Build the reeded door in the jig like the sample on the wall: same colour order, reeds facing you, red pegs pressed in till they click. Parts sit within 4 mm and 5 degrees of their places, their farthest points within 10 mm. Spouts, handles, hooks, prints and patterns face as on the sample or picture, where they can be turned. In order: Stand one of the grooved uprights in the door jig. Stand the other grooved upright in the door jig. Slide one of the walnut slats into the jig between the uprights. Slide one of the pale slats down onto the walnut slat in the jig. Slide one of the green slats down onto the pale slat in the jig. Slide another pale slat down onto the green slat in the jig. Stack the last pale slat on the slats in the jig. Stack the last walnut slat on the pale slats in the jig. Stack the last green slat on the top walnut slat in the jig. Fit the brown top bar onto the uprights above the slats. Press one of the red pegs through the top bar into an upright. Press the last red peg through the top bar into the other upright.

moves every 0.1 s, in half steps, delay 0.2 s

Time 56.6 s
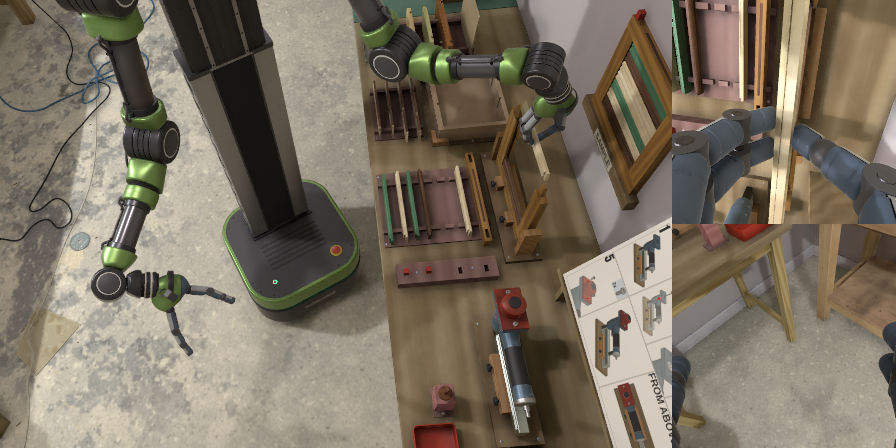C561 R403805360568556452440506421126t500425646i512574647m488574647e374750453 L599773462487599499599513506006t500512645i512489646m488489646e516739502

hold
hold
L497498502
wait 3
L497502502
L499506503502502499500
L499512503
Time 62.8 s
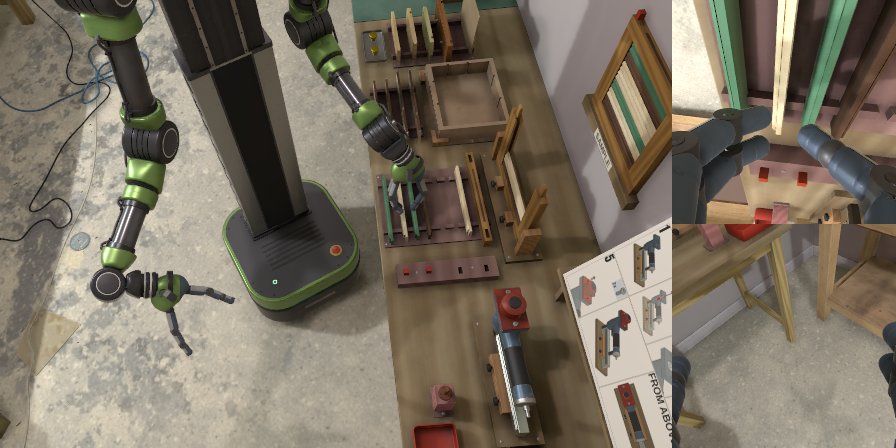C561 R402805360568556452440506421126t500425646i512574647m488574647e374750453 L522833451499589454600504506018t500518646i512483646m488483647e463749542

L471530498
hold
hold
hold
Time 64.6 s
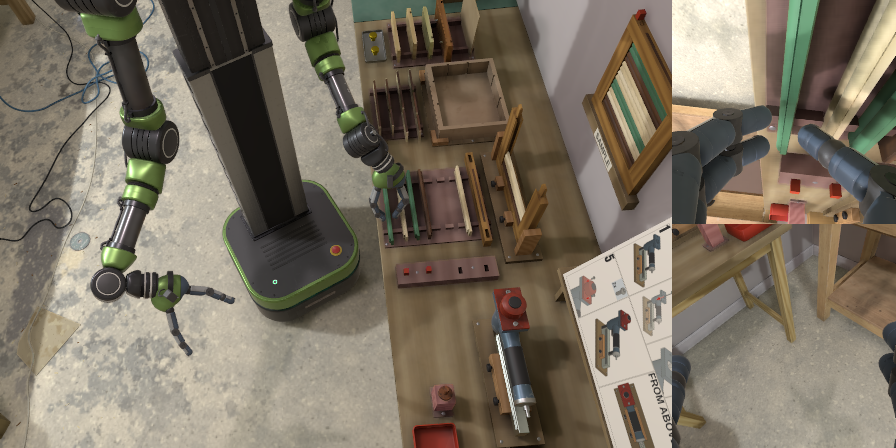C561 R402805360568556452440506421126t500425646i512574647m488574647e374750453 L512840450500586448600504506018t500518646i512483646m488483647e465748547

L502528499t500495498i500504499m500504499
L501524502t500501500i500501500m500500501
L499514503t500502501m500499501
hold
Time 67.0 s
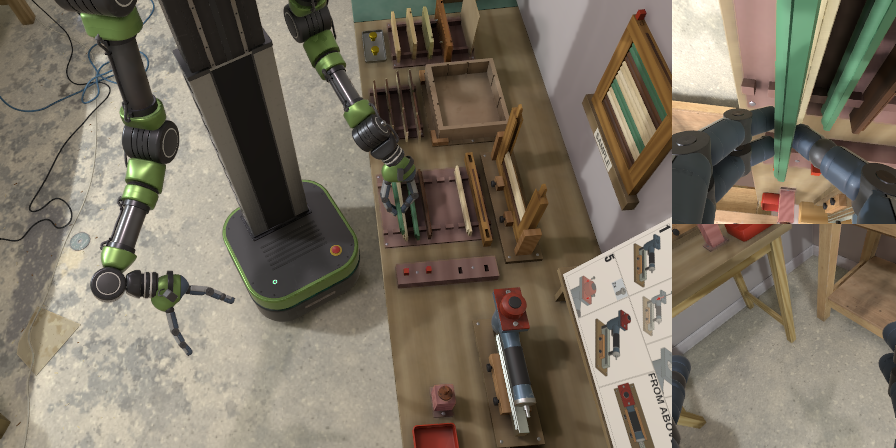C561 R402805360568556452440506421126t500425646i512574647m488574647e374750453 L521830450500586448600504507006t500512645i512489647m488489647e462748546

L621418504
L619418505
L618416506
L615414505
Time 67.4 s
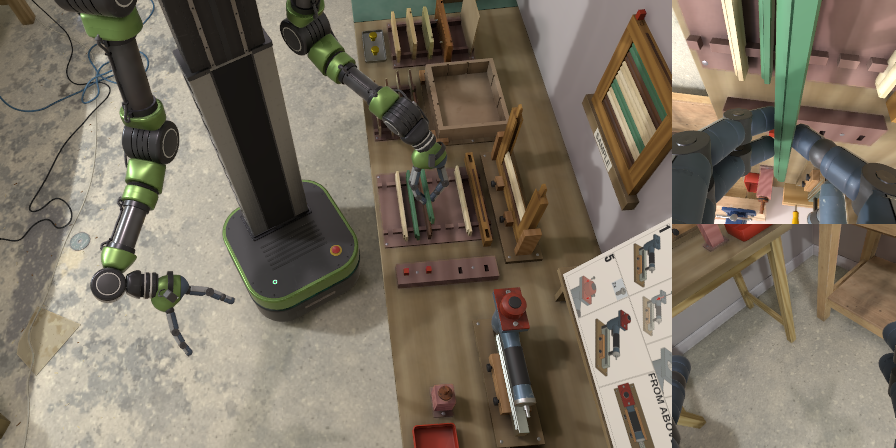C561 R402805360568556453440506421126t500425646i512574647m488574647e374750453 L540817451499585447600504506006t500512645i512489647m488489647e461749538

L615412505501502502500
L614410503
L614408503
L609408503
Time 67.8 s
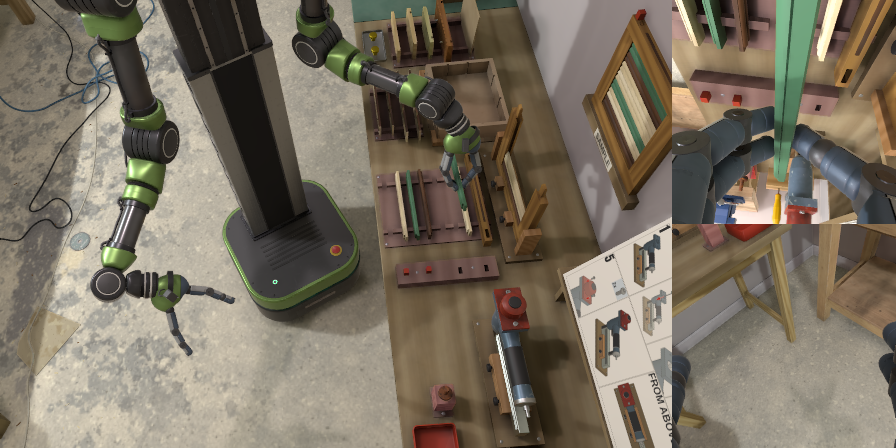C561 R402805360568556452440506421126t500425646i512574647m488574647e374750453 L559803451499585447600505506006t500512645i512489647m488489647e469751528

L608404504
L606402505
L605402504
L602414503
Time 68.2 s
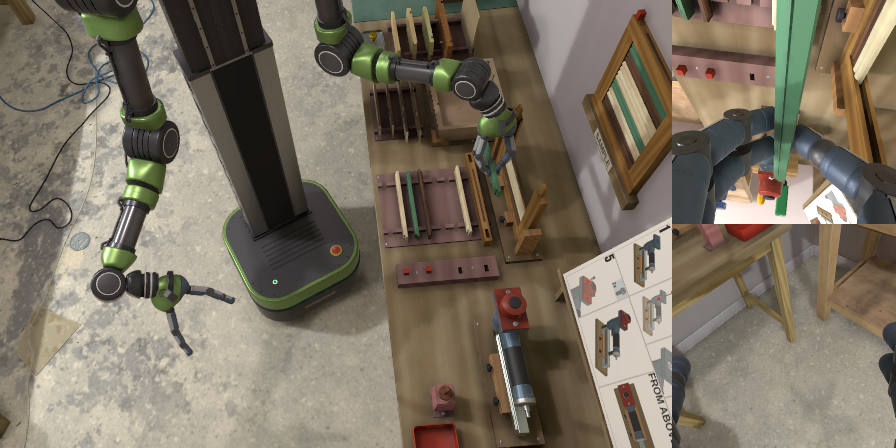C561 R403805360568556452440506421126t500425646i512574647m488574647e374750453 L577788452498585448600505505006t500512645i512489647m488489647e483751520

L598432503
L580462504
L557484505
L531498503500500500500
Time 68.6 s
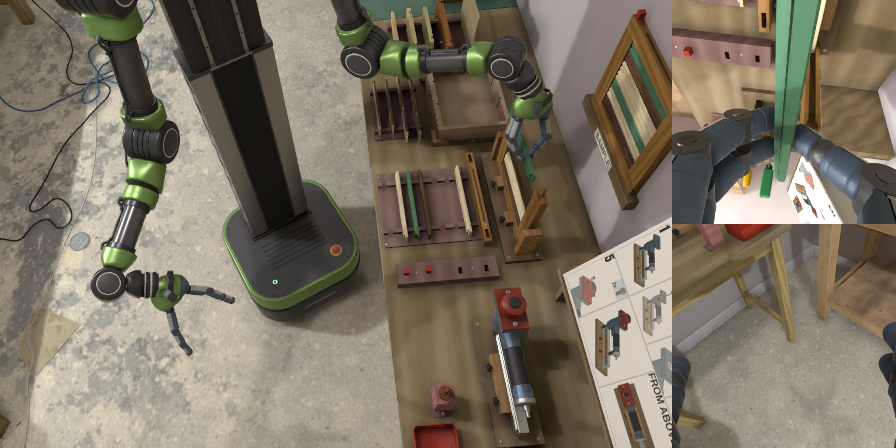C561 R403805360568556452440506421126t500425646i512574647m488574647e374750453 L594775452498585448600505505006t500512645i512489647m488489647e499748514

hold
hold
Lt500481490i500517492m500519491
hold
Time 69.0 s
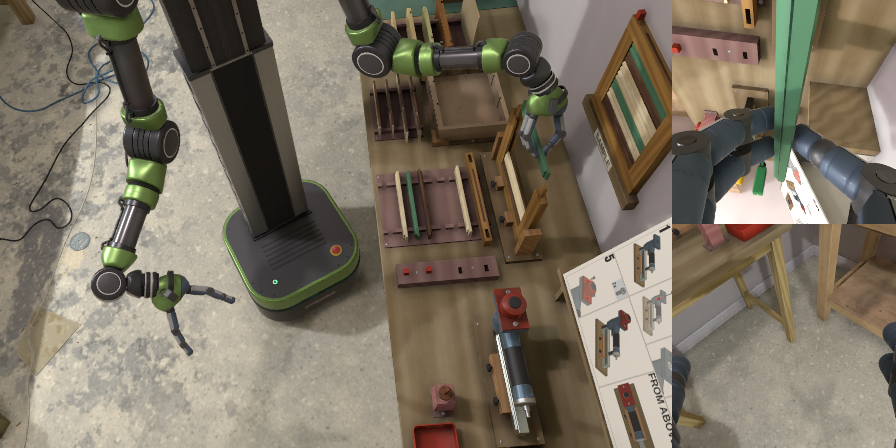C561 R403805360568556452440506421126t500425646i512574647m488574647e374750453 L600774453498585448600506505006t500512645i512489647m488489647e506746512

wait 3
L497498502
hold
hold
L495500503502502499500
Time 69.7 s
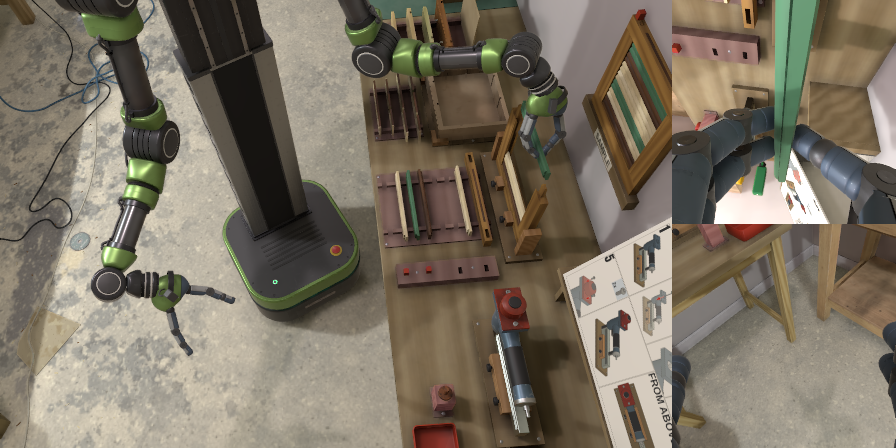C561 R403805360568556452440506421126t500425646i512574647m488574647e374750453 L600774453498585448600506505006t500512645i512489647m488489647e506746512

L496504505503504498500
L496510505
L497516504
L497522502
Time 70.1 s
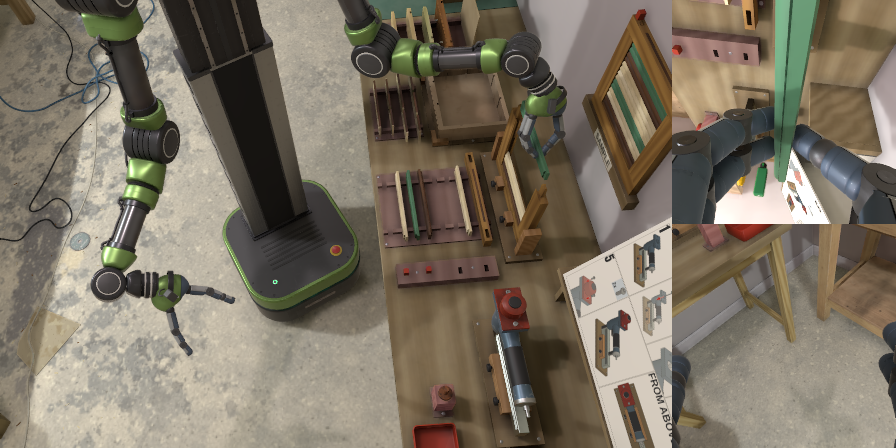C561 R403805360568556452440506421126t500425646i512574647m488574647e374750453 L600774453498586448600505504006t500512645i512489647m488489647e505746512

L498526501
L498534501
L498538501499500498500
L499538503
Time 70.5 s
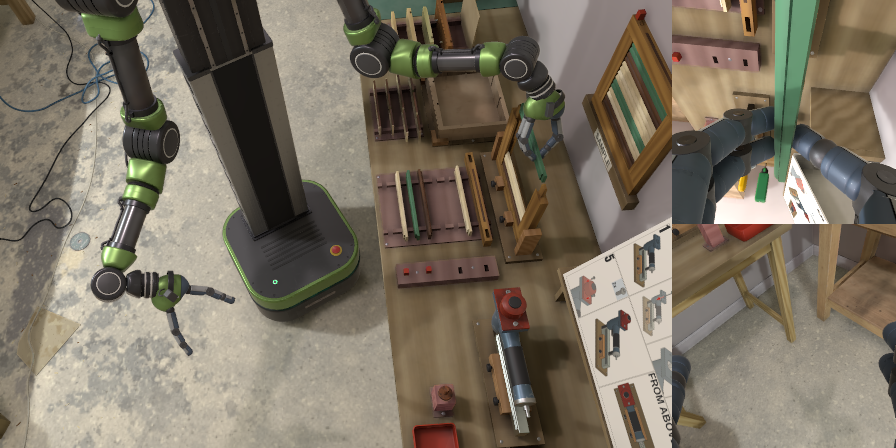C561 R403805360568556452440506421126t500425646i512574647m488574647e374750453 L599778453498586449600505503006t500512645i512489647m488489647e504746512

L499538503
L499552503
L498574501
L497590502
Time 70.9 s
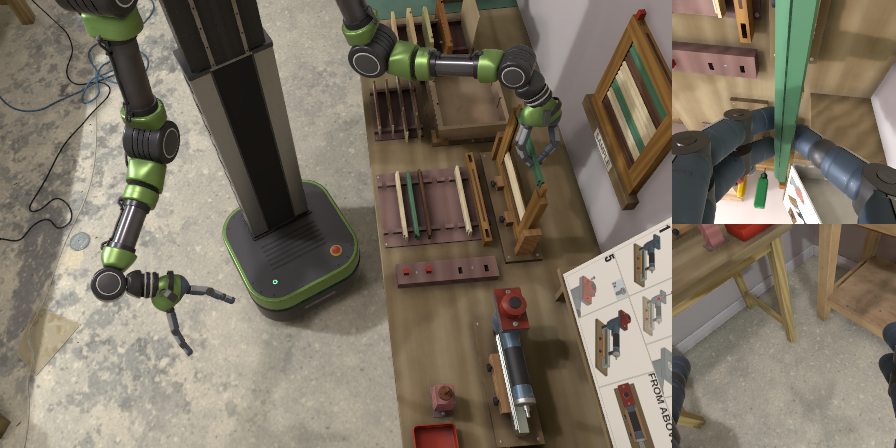C561 R403805360568556452440506421126t500425646i512574647m488574647e374750453 L600784453498586449600504503006t500512645i512489647m488489647e503746513

L497598502
L499598503
L499598503
L499598503
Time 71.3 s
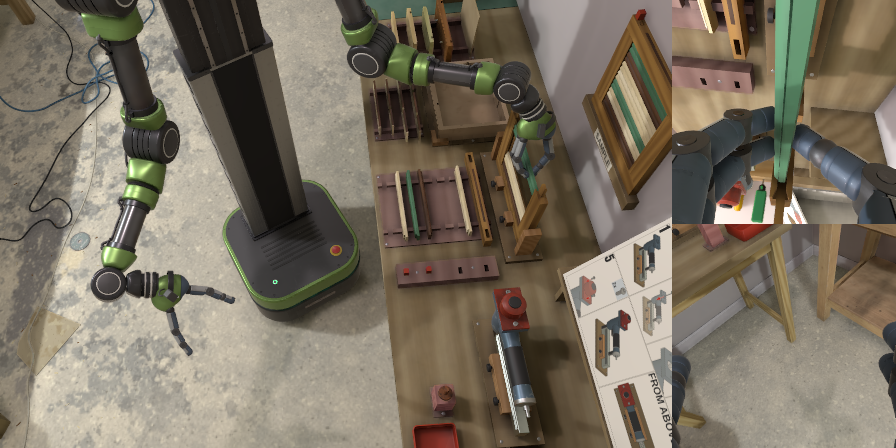C561 R403805360568556452440506421126t500425646i512574647m488574647e374750453 L599798453498586449600504503006t500512645i512489647m488489647e503747513

L497594502
L498572501
L498544501
L499520503
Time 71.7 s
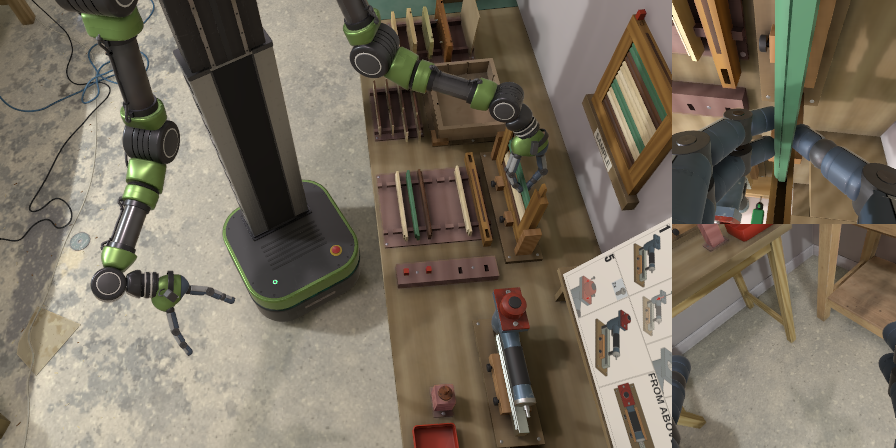C561 R403805360568556452440506421126t500425646i512574647m488574647e374750453 L599814453498586449600504503006t500512645i512489647m488489647e505746512

hold
Lt500481491
hold
L498498501
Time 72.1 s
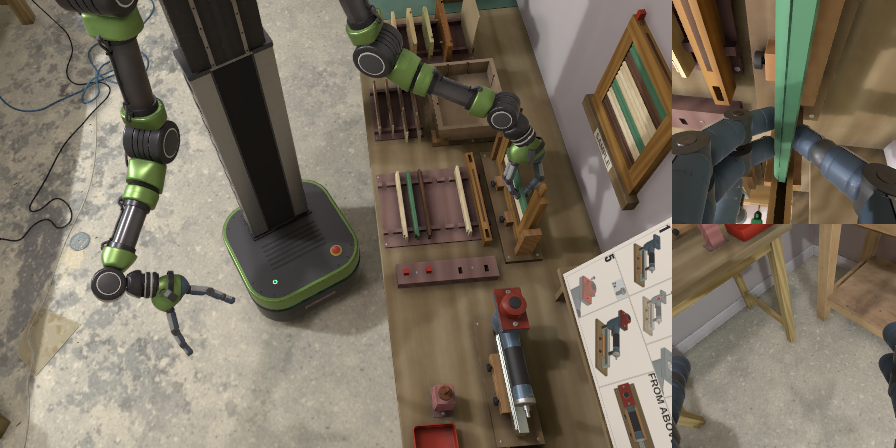C561 R403805360568556452440506421126t500425646i512574647m488574647e374750453 L600820453498586449600504503006t500512645i512489647m488489647e506745512

hold
Lt500490496i500509496m500510496
Lt500501500i500501500m500501500
Lt500501500i500499500m500499500
Lt500502500i500497500m500497500
Lt500503500i500496500m500496500
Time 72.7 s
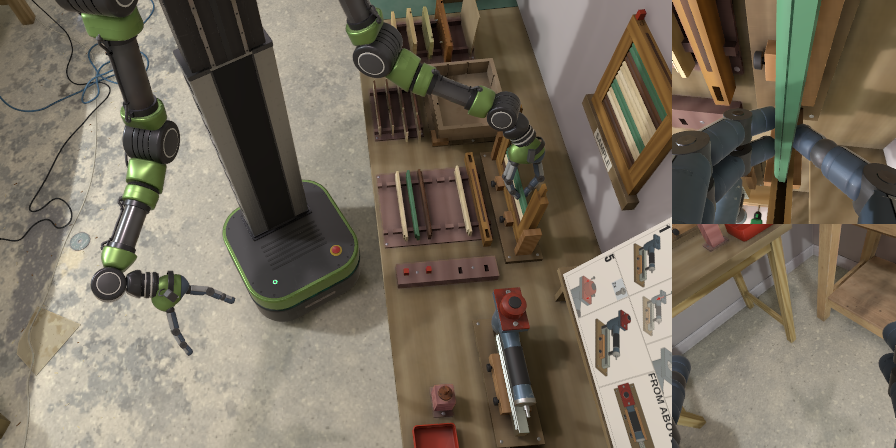C561 R403805360568556452440506421126t500425646i512574647m488574647e374750453 L599820453498586449600504503007t500513645i512489647m488489647e506745512

hold
hold
Li500498500m500498500
hold
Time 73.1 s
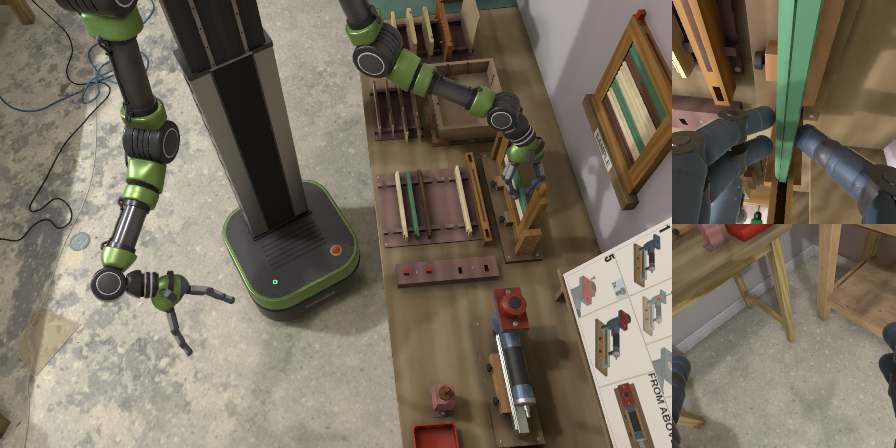C561 R403805360568556452440506421126t500425646i512574647m488574647e374750453 L599820453498586449600504503014t500516645i512485647m488485647e506745511

Lt500501500
L499492503
L498480501
L492466502m500500499
L483454503
L460462502502500499500
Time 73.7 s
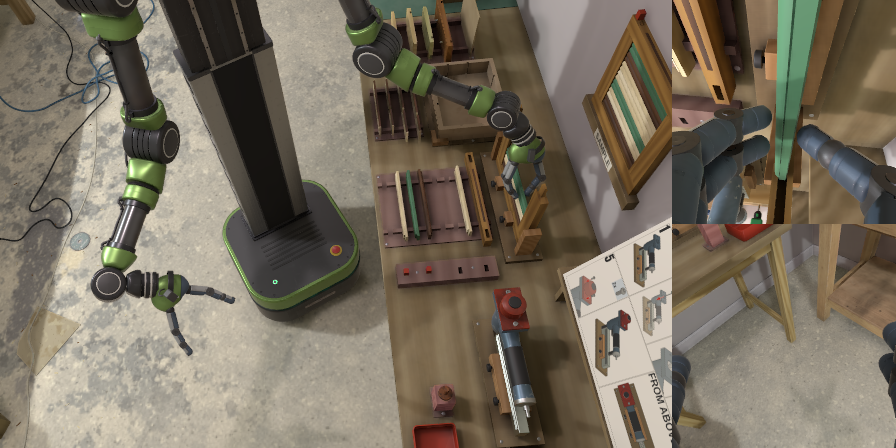C561 R403805360568556452440506421126t500425646i512574647m488574647e374750453 L600819453498586449600504503017t500518645i512483647m488483647e506745512

L430486502503500496500
L401516502
L381536504502500495500
L369544504502498495500
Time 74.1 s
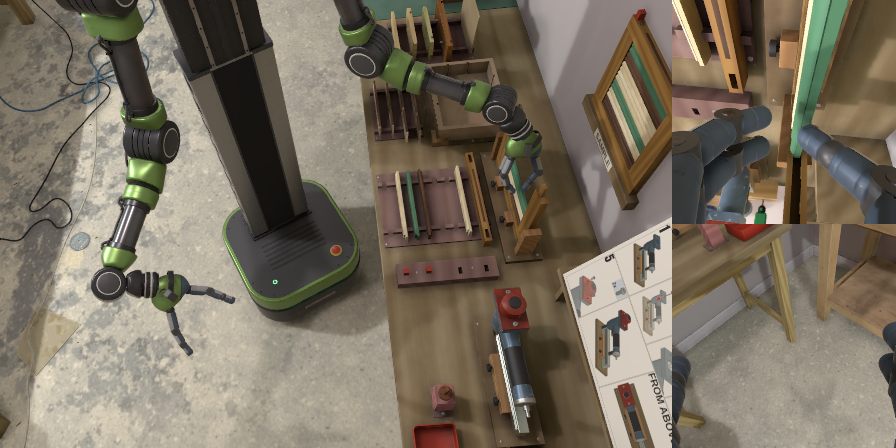C561 R403805360568556452440506421126t500425646i512574647m488574647e374750453 L595814453499586450600503503017t500518645i512483647m488483646e499748514

L365546504503498494500
L362544503503498494500
L362540503503500494500
L361538504503500494500
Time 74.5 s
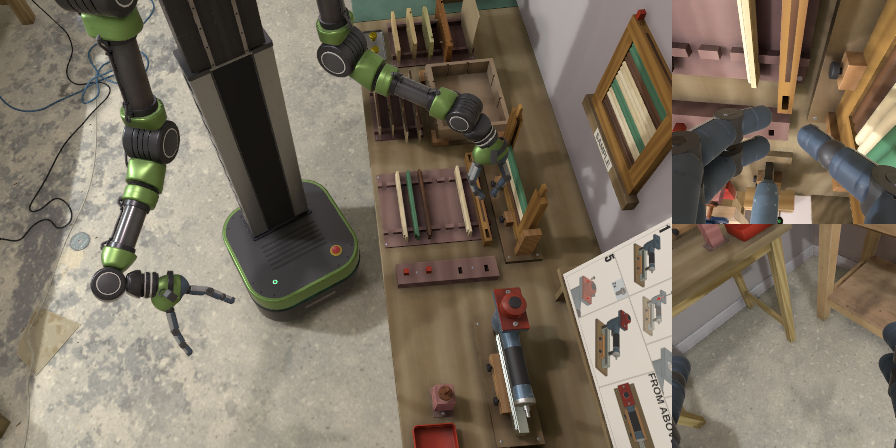C561 R403805360568556452439506421126t500425646i512574647m488574647e374750453 L574820453502587451600500504017t500518645i512483647m488483646e482751520

L361536504503498494500
L359534505502498495500
L358532503502498495500
L367532503502498495500
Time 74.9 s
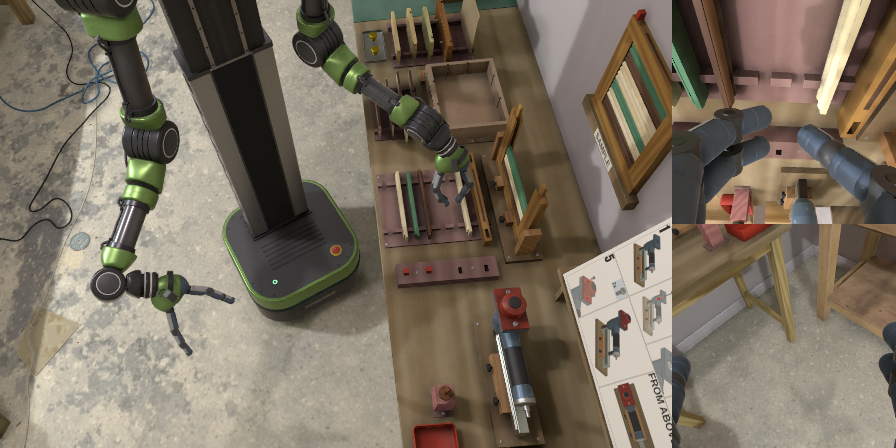C561 R402805360568556452440506421126t500425646i512574647m488574647e374750453 L552827453506588454600496505017t500518645i512483647m488483646e467751530

L378540503502498495500
L408544503
L442544503499500498500
L471534502
